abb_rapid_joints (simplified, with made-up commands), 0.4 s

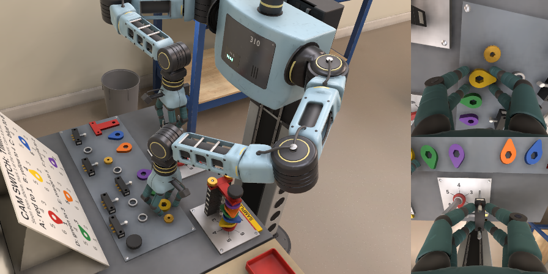R joints 88 35 -95 131 -95 87 10, 310 -66 119, 0 0 -100, -7 -100 0, 13, tips 19 -14 131, 19 16 131, -19 15 131, -19 -15 131. L joints 78 35 -98 100 -103 77 71, 445 108 20, 0 0 -100, 100 6 0, 33, tips 19 25 131, 19 -25 131, -19 -25 131, -19 26 131. Torso joints 730. Camera 853 699 887, -50 -56 -65, -79 60 9
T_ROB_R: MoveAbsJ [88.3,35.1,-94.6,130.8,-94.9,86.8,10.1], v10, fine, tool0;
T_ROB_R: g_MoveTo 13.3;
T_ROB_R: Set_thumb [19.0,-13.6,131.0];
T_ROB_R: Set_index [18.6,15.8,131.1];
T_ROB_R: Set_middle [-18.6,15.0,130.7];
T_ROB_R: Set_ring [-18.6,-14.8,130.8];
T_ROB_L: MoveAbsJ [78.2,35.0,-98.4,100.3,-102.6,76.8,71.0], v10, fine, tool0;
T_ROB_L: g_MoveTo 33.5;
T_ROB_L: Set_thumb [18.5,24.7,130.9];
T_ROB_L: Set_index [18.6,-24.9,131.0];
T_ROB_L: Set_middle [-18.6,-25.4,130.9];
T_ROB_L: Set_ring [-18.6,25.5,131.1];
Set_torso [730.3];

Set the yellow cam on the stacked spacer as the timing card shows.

T_ROB_R: MoveAbsJ [83.9,34.5,-99.5,129.1,-102.5,83.2,10.0], v100, fine, tool0;
T_ROB_R: g_MoveTo 0.0;
T_ROB_R: Set_thumb [19.0,-6.8,128.5];
T_ROB_R: Set_index [18.6,4.9,127.1];
T_ROB_R: Set_middle [-18.6,5.4,127.2];
T_ROB_R: Set_ring [-18.6,-5.2,127.0];
T_ROB_L: MoveAbsJ [78.0,34.9,-98.6,100.1,-102.8,76.7,70.9], v10, fine, tool0;
T_ROB_L: g_MoveTo 36.5;
T_ROB_L: Set_thumb [18.5,26.8,131.1];
T_ROB_L: Set_index [18.6,-25.2,131.4];
T_ROB_L: Set_middle [-18.6,-25.3,131.5];
T_ROB_L: Set_ring [-18.6,25.6,131.6];
